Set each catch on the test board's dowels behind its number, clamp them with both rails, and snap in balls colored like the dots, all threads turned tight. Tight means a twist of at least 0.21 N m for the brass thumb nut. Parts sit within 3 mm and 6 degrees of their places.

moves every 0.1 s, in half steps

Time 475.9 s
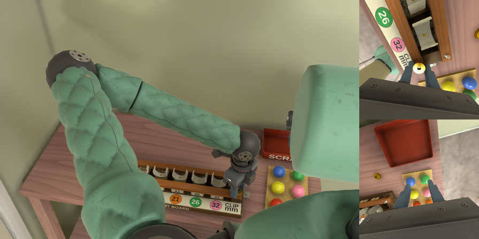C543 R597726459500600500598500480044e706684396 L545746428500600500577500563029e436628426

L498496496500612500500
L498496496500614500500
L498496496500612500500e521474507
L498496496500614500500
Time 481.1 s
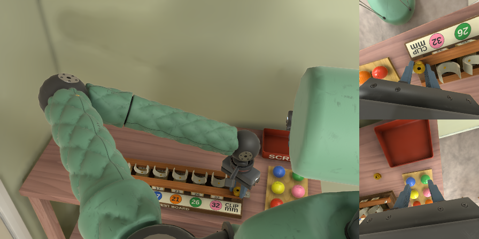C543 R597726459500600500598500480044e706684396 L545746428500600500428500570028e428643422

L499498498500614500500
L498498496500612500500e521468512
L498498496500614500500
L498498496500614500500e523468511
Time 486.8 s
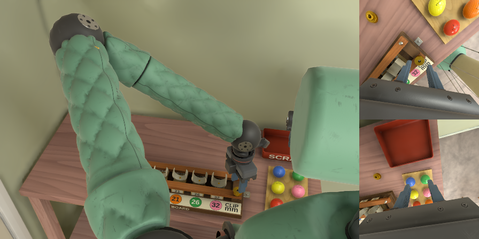C543 R597726459500600500598500480044e706684396 L544737428501600500533500406040e443606426

L473428509498442492500e441474467
L455434518496422488500e415486455
L440448523495406485506e402498446
R491500500 L429460528492396484500e396508440
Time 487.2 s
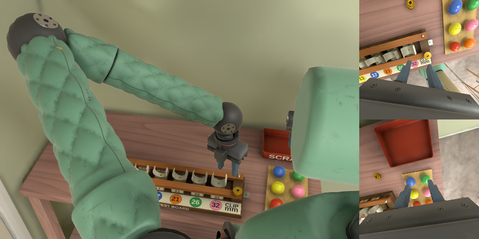C543 R597726459500600500598500480044e706684396 L534722433511599501583491444040e425601416

R481506503 L427470527488394484500e403518439
R457518512 L425474528483392484500e405522435
R430532521 L426478530480394483500e417522436
R404546527 L424482531479396484500e423524435
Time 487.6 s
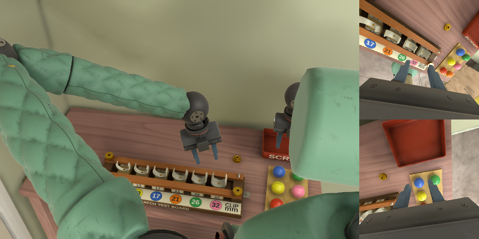C543 R586732463500600500598500480044e698688401 L518717439523597501595478522046e404603401

R387552534 L422484532476398483500e430526436
R378556534 L424484531471396483500e421554430
R380556533501500497500 L427484527469396482500e429560433
R398548528 L436488523467402483500e448540445
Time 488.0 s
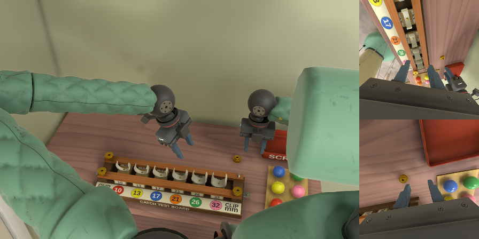C543 R564743470501600499598499480044e676697413 L504715446533594502556479580046e387612384

R418538523 L450488520468410485500e467520461
R452524515 L465490515471428487500e481514476
R480510505 L480490510478446491500e489510487
R496502502 L491492504487466495500e496508497
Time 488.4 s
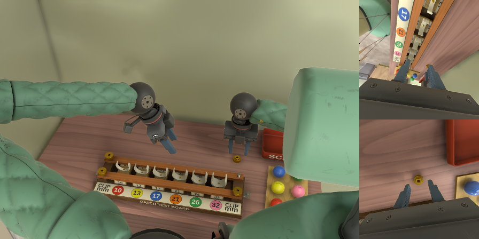C543 R551749474501600500598499480044e664700417 L494713450542591503500497600046e380614376

L496496502492484497500e504510507
L499498498497496499500
L499498498
hold
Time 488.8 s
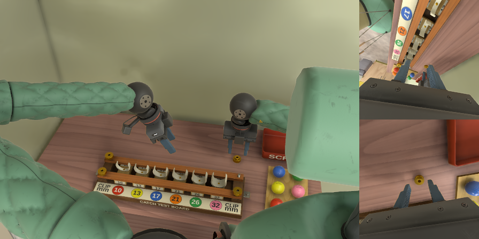C543 R551749474501600500598499480044e663700417 L493713450542591503496499600046e379614375

hold
hold
hold
hold
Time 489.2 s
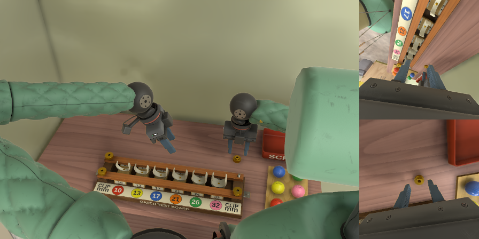C543 R551749474501600500598499480044e663700417 L493713450542591503496499600046e379614375

L505496497
R505498497
L505498497
hold
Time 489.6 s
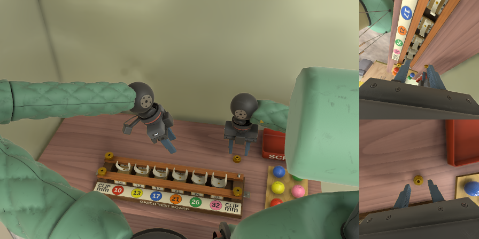C543 R551749474501600500598499480044e664700417 L494713450542591503496499600046e380614375

hold
R502504499501500502500
R502514499
R502528499501500502500
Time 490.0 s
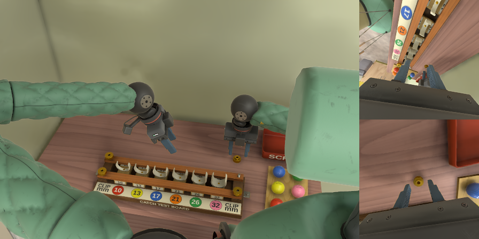C543 R551752474500600500598500480044e664701417 L494713450542591503496499600046e380614375

R501534497
R501530497
R502520499
R504510498
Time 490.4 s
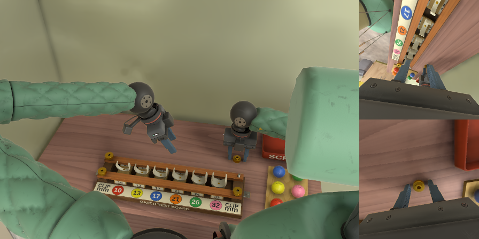C543 R551758474500600500598500480044e664703415 L494713450542591502496499600046e380614375

R503502496
hold
R502498499500500500475
R502498499
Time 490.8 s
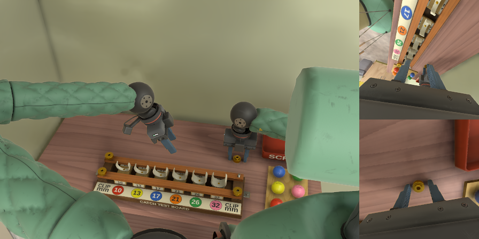C543 R551758474500600500598500480044e664704415 L494713450542591503496499600046e380614375

hold
hold
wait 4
R501496497 L504496498499496498500
R501492497 L505496497496492497500
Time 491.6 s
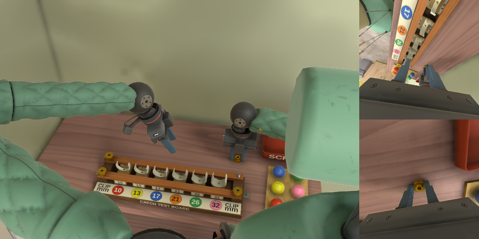C543 R551758474500600500598500480028e664704415 L494713450543590503495499600046e379614375

R502486499 L508494498490482494500
R504478498 L513492500486468489500e504508509
R504466498 L521490501476454483500e504508509
R501454497499500503500 L529488499467442478500e505512511
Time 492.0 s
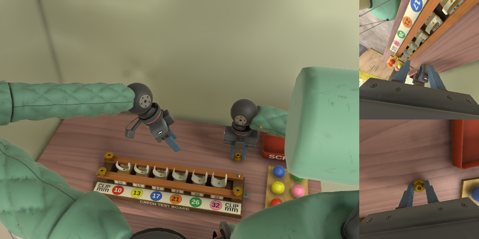C543 R551754474500600500598500480028e664702416 L497712450549587503473512596046e379615375

R499444498498500510500 L534488501461436475500e506516513
R498436496499500521500 L537486502458434474500e506516513
R496432493497500535500 L539486503454434474500e508518516
R495430489497500548500 L539484503451438473500e509520518
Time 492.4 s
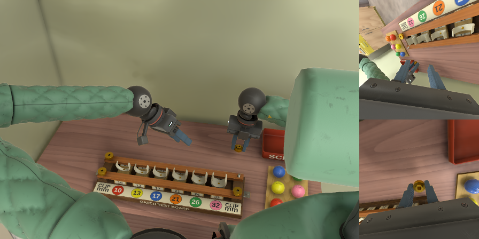C543 R550742473485599499597514480028e670701414 L504710451563577504439547564046e379616375

R496428487496500560500 L541484502448440472500e509522518
R497428481496500564500 L539486503446442471500e504542513
R499428476496500569500 L539488503441444471500e502552513
R501428470494500570500 L537488502439448472500e501560511
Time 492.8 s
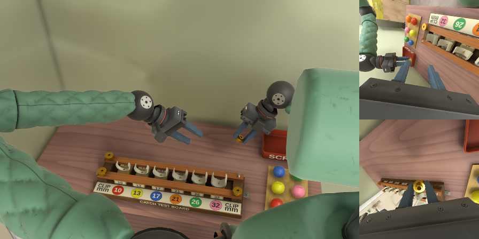C543 R549729471448586497584550480028e682708401 L511708452575566505434573516046e379622376

R505432464495500572500 L538488501437452471500e499574507
R506434459495500572500 L538490501434454470500
R501438453495500572500 L538490501434456470500
R496440451495500572500e493548445 L541488502432460471500e502606499
